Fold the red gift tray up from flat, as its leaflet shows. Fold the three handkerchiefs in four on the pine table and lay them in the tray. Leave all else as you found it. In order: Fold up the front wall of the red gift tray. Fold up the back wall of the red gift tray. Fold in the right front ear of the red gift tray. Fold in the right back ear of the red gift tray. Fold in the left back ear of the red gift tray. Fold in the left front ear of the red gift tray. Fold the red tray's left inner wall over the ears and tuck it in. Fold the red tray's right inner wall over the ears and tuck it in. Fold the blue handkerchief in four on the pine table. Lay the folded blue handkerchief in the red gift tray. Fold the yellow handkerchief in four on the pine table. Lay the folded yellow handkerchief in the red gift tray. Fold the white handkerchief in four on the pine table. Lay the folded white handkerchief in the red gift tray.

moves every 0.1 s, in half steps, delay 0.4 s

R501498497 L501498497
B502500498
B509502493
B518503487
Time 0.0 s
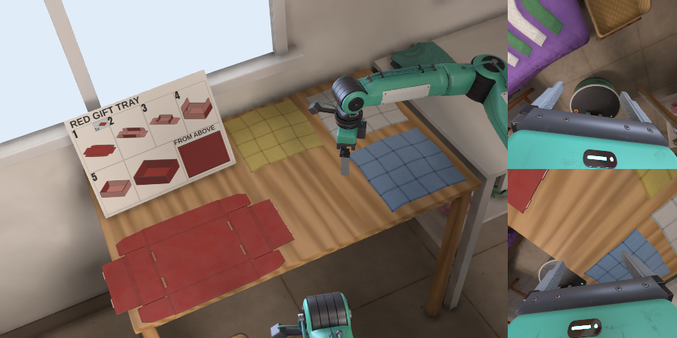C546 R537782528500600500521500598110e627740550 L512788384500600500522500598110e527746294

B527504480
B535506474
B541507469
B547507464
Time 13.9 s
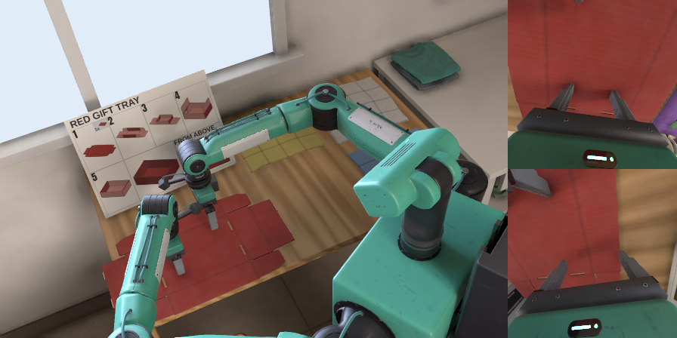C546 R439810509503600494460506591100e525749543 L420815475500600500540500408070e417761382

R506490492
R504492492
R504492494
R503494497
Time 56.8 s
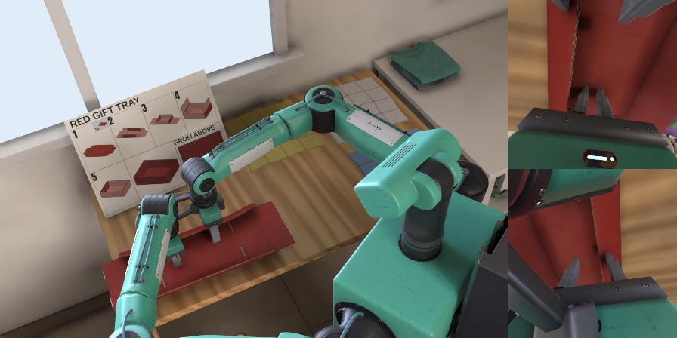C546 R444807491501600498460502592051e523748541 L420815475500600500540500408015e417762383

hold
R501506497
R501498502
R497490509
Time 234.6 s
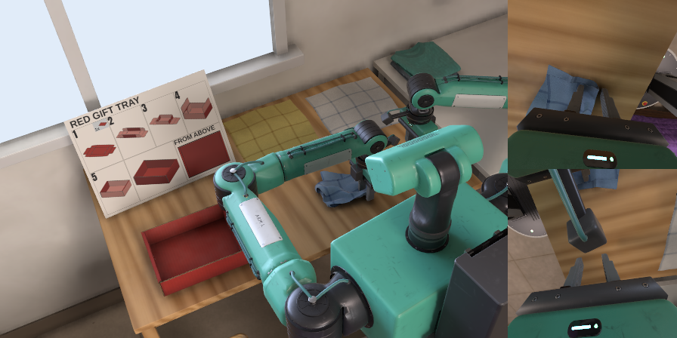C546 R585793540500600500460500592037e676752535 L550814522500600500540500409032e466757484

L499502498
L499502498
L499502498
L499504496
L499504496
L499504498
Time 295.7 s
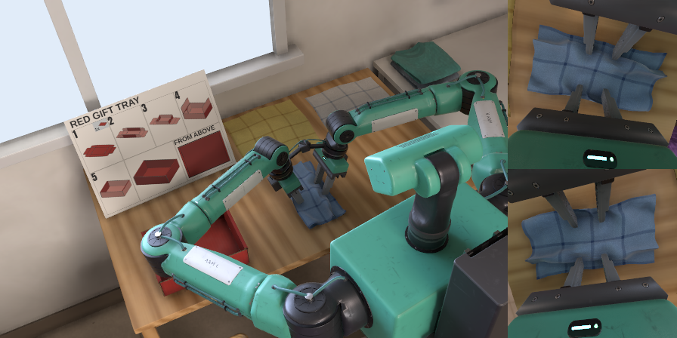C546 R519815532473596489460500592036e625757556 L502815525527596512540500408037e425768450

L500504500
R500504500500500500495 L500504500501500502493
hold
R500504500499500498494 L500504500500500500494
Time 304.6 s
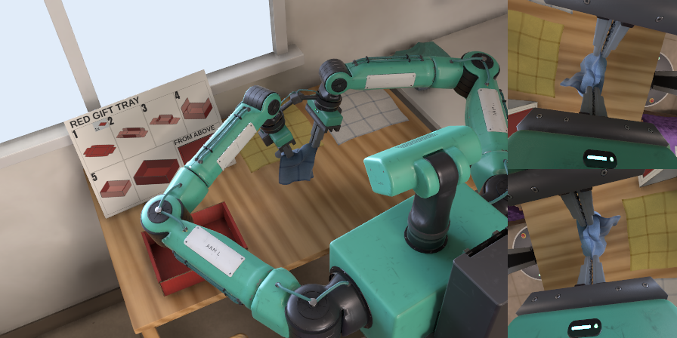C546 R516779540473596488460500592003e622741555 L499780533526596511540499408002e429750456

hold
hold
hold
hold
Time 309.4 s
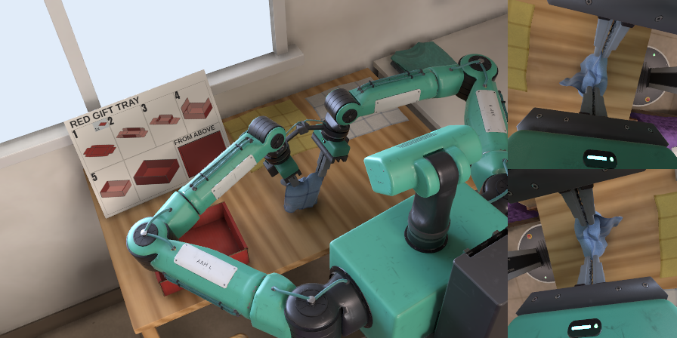C546 R517787522473596487460501592003e621744556 L500787514527596511540499408002e421756445

R428482513 L428482513
R427488509 L427488509
R427492507e429494487 L427492507
R426494505e432492484 L426494505e486496477
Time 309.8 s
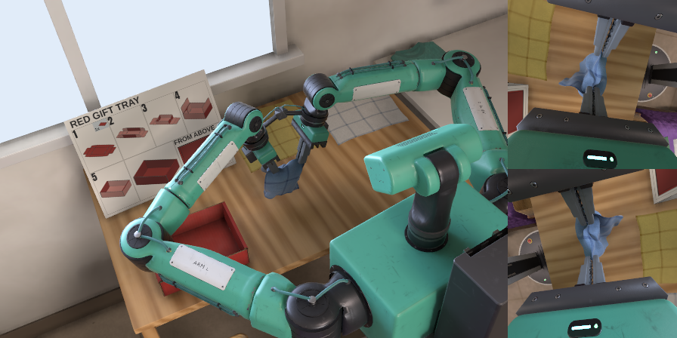C546 R504779527473596487460501592003e610739556 L486779519528596511540499408002e419751442

R427494502 L425494503
R428494498 L426494499
R427496494 L427496494
R427498490 L427496490
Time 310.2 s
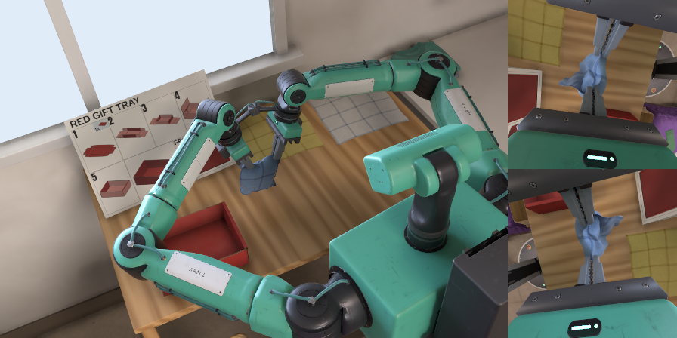C546 R487777529474596487460501592003e594738554 L470777521528595511540499408002e416751437

R428498485 L427496483
R430498478e428496464 L430498478
R431500474e431494461 L431500474e489498466
R432500471 L431498470
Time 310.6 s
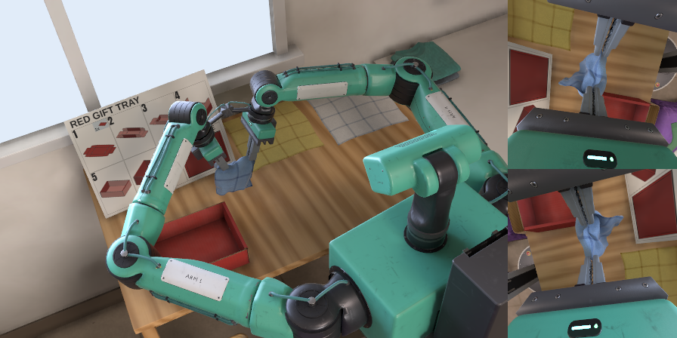C546 R471776529474596487460501592003e578737549 L453776521528595511540499408002e413751431

R433498469 L433498469
R435500468 L435500468
R437500468 L435500468
R442500470 L442500470
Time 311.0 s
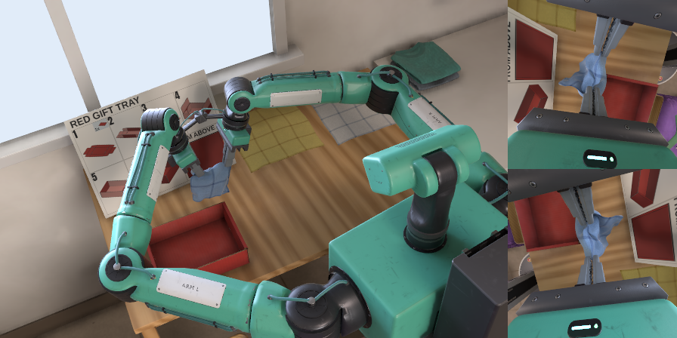C546 R454776524474596487460501592003e563736541 L437777516528595511540499408002e411751423

R452500474 L449500472
R461502477 L459500476
R469502481e464498459 L469500481e497494484
R479500486 L479498486
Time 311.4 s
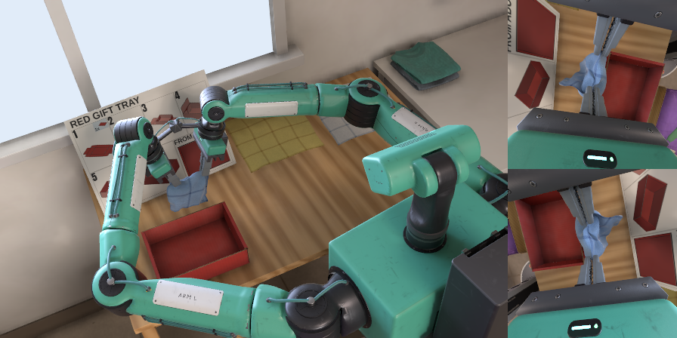C546 R440776517474596487460501591003e548737531 L422777509528595511540499408002e408752415

R486498490 L484496488
L492498494501500502500
hold
hold
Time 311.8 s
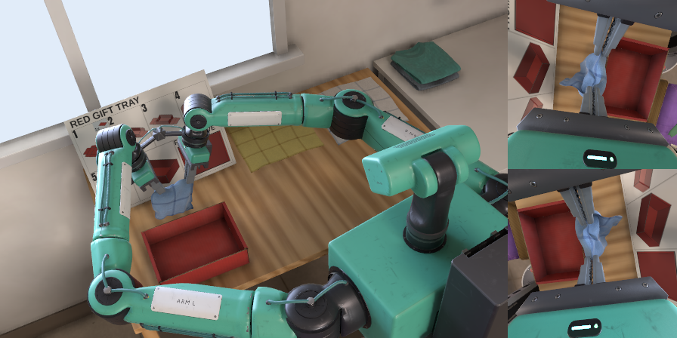C546 R431777512474596487460501592003e539737521 L413778505528595511540499408002e407752410

L504498499
R502496499
hold
hold
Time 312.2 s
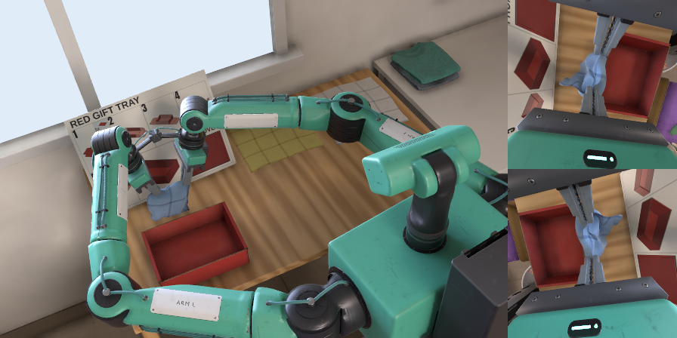C546 R429777511473596487460501592003e537737518 L412777504527596512540500408002e407752409

hold
hold
hold
R504498499
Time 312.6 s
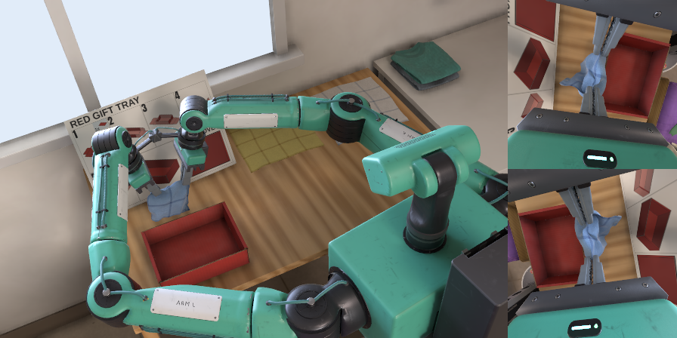C546 R429777511473596487460501592003e536737518 L412778504527596512540500408002e407752409

R506498498
R508498493502500499500 L506498494
R509498489503500501500 L508500487
R513498481 L512500479
R517500476 L515500474
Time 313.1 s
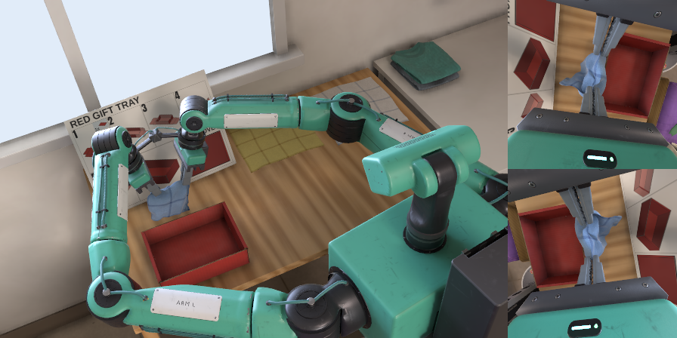C546 R429777511473596487460501592003e536737518 L412778504527596512540500408002e407752409

R519502469 L517502469
R520504464 L520504464
R522508464 L520508464500498500500
R522512464 L520512464
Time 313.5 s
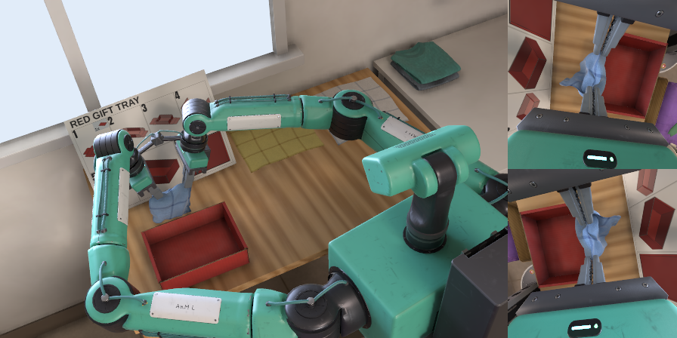C546 R431777508473596489460499592003e538736520 L413778500527596512540500408002e407752406

R519516467 L518516465
R517520467e501506504 L517518467
R517522467e501502502 L515522468
R517522467 L516522470
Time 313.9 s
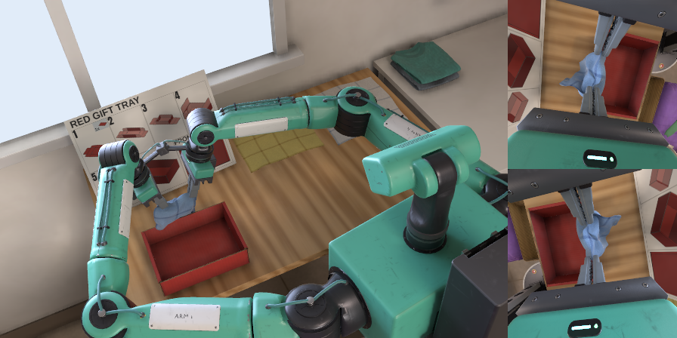C546 R434779501473595489460499592003e541737523 L417780493527596512541500409002e406753399

R517524469 L516524470
R516526472 L514526470
R515528474 L512528473
R513528475 L512530473e503502476
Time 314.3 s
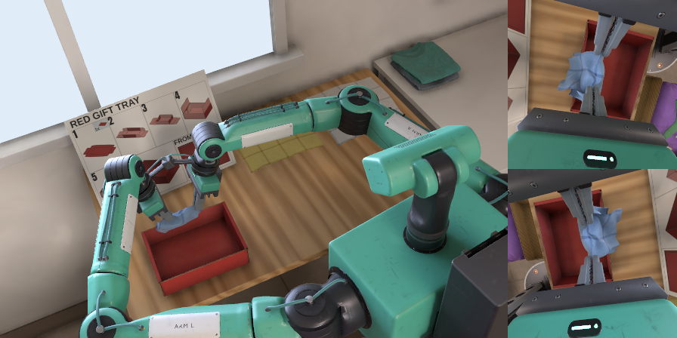C546 R438784494473596489460499592003e542737525 L420785486527596512541500409002e406755391

R513530475 L513530475e503498476
R515530474 L513528475
R515530474 L513530475
R514530477 L511530475
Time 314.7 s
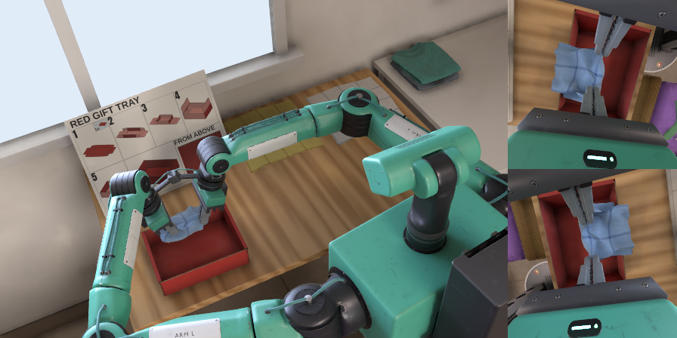C546 R440791488473596489460499592003e543740526 L423791480527596512541500409002e406757383

R512532477 L511532475
R512532479 L510532478
R511526482 L509528482
R510520486 L508522487
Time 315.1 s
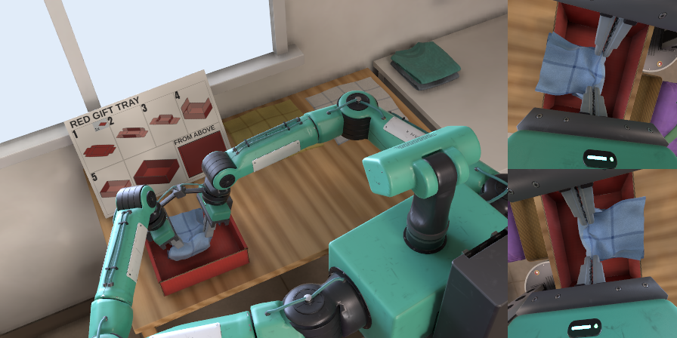C546 R443798482473596489460499592003e543743527 L426798474527596512541500409002e407758377

R507516489 L507516489
R506512494e494500496 L504510492
Re497496497 L503504495
R504498499
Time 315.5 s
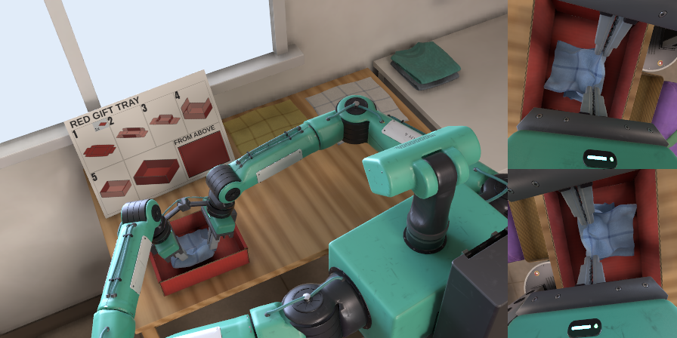C546 R445805478473596489460499592003e542746527 L427805470527595512541500409002e408759372

L502498499499500503500
hold
hold
R503502497499500498500 L503502497
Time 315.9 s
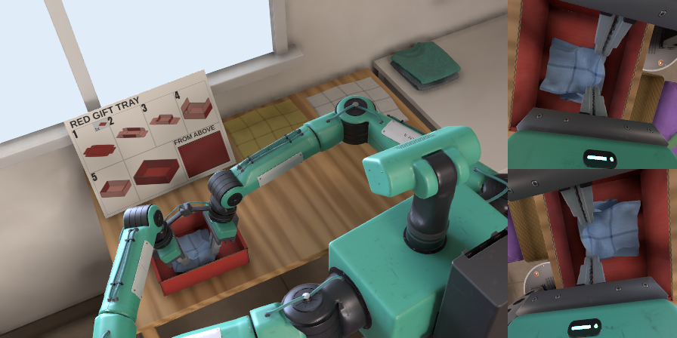C546 R445807477473596489460499592003e542747527 L428808469527595512541500409002e409759370

R504506494499500498509 L503504495502502499511
R506508494 L502506493
R504506494500500500512 L504504494500500500517
R504504492 L506502494
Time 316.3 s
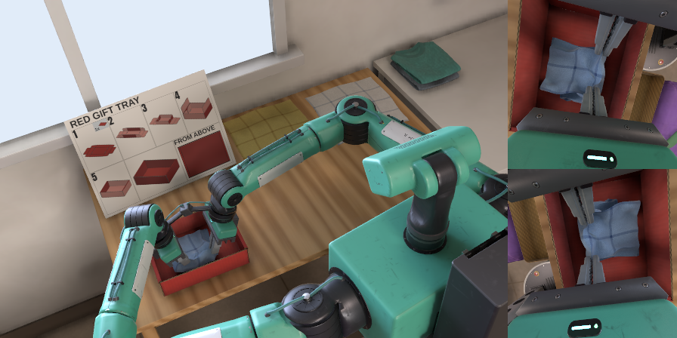C546 R445807477473596489460500592003e542747527 L428808469526596512541500409002e408759370

R506500492500500500506 L506502492501500502506
R507498489 L506498492
R508494491 L508494491500500500500
R506488492 L506488492
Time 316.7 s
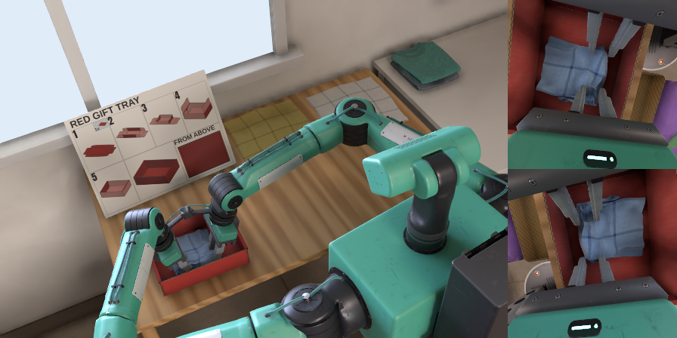C546 R446809476474596488460500592024e542748526 L428809468527596512540500408024e409759369

R503482495 L504480494
R503470497 L502468499
R503456501 L501456502
R502442508 L497442505
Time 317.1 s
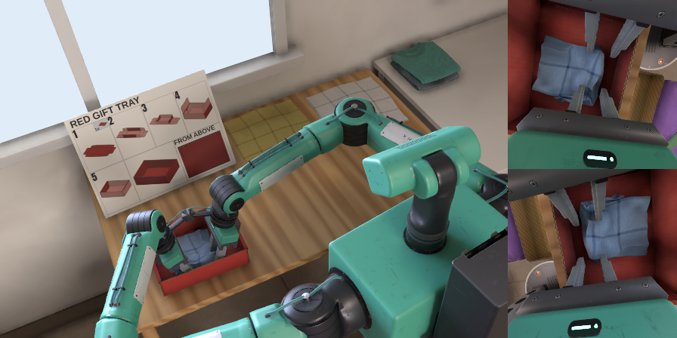C546 R447809474474596488460500592030e542748526 L429809466527596512540500408030e409759367

R502434514 L492434509
R500432521e506464500 L490432514
R500434525500500500503 L487436519500500500503
R498446526 L486444521
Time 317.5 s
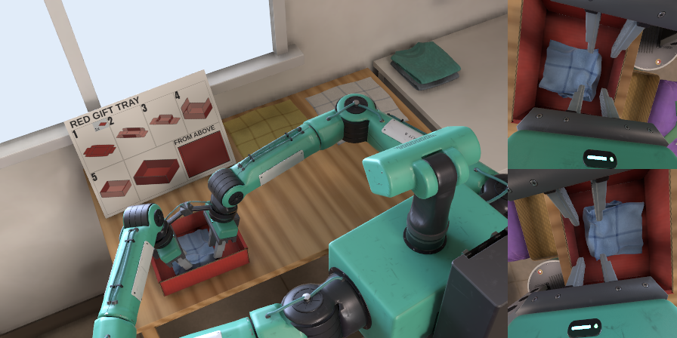C546 R447801474474596488460500592030e542745526 L429802466526596512540500408030e409758367

R496458527 L488456523
R495470523 L490470520e495490529
R497480518 L492482515
R501490508 L496490508500500500500
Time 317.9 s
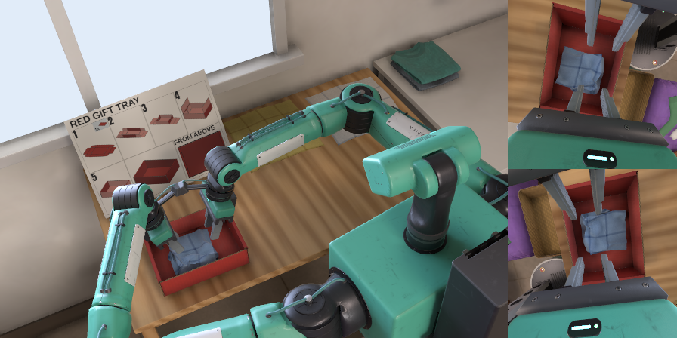C546 R446787478474596488460500592033e544737527 L426788469526596512540501408033e408756372

hold
R502498499
hold
hold
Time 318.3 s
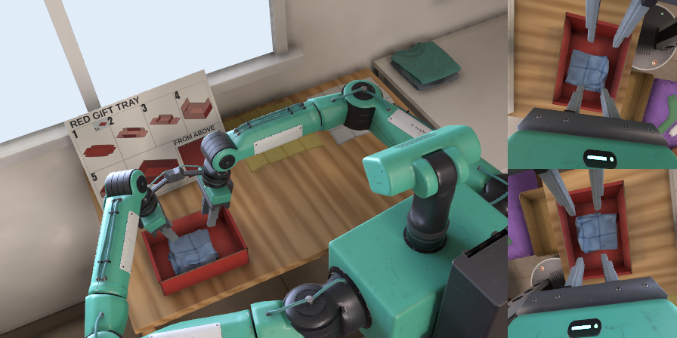C546 R445782483474596488460500592033e545735527 L423782473527596512540500408033e407754377

hold
L504498501
R504498499
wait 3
R499504504501500502500 L502502506
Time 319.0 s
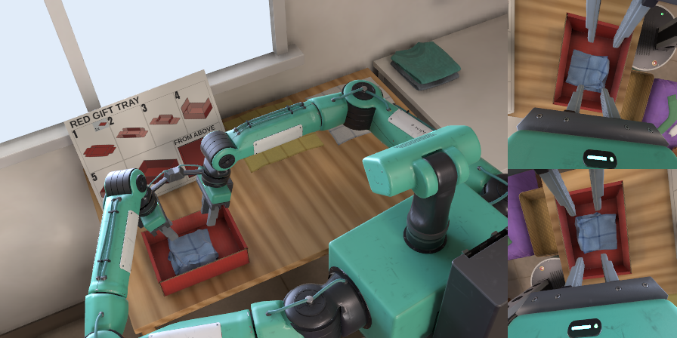C546 R445782483474596488460500592033e545735527 L423782474527596512540500408033e407754378

R497510509 L499508511500502500497
R493516517 L497514518
R490520520500500500495 L497520522
R485526526 L495528529
R484532528 L494532533500498500496
R484536528 L494536533
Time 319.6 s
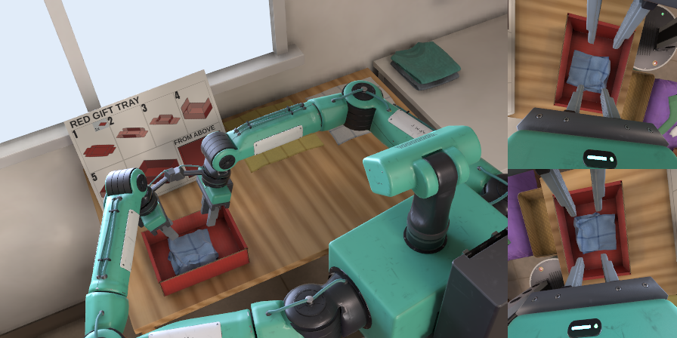C546 R445783484473596488460500592033e545736527 L423783475527596512540500408030e407755379

R485540526501500502497 L495540529
R490544520e492524496 L497544522
R492548515 L499548515501500502500e500514515
R495552510 L499552511e501510508
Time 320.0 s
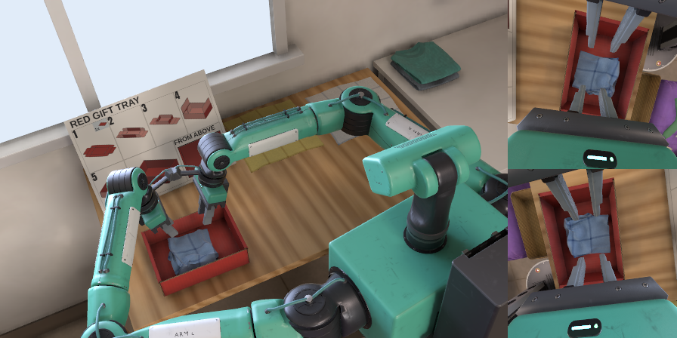C546 R441789490473596488460500592028e543740527 L421789481527596512540500408026e406757385

R498552507 L499552509
R500548506 L500546506
R500536506 L500536506
R501528504 L501528504
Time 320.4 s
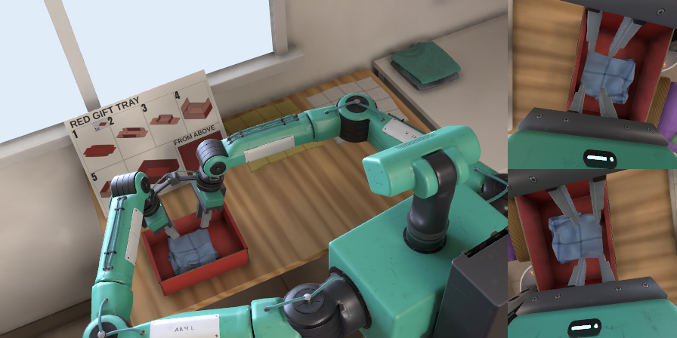C546 R438799495473596488460500591025e542746527 L420800487527596512540500408026e406760389

R501518502 L501518502
R502508499 L502508499
L502502499500500500497
L502498499500500500509
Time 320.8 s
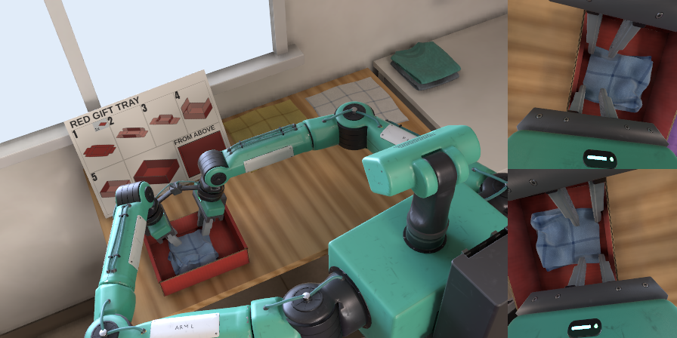C546 R437810496473596488460500592025e542752526 L419810489527596512540500408026e406763390

hold
hold
hold
R504500499
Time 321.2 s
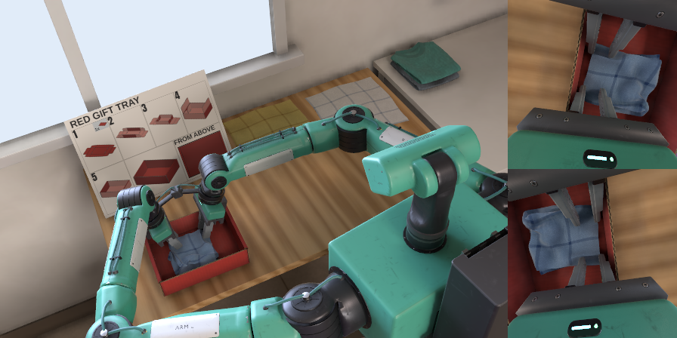C546 R437813497473596488460500592025e542754526 L419813489527596512540500408023e406764390

R503502497 L504500499
R503502495 L504502499
R503502497 L502504499
R504502499 L502504499
R504502499 L502504499
R502504499
